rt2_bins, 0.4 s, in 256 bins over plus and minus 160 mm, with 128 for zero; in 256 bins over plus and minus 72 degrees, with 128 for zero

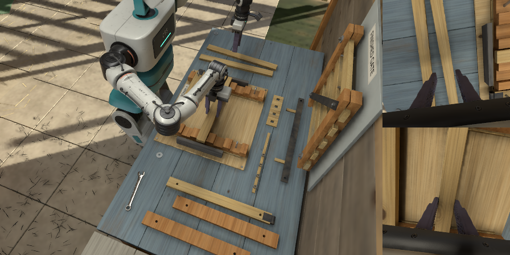R 405 -88 63, 0 0 -100, 100 0 0, 39. L 391 329 128, 0 -1 -100, 0 -100 1, 48. Base. Camera 594 -849 1023, -21 55 -81, 93 36 0

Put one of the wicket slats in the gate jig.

0 128 128 120 128 128 128 198 128 128 128 128 128 128 159 128 128 128
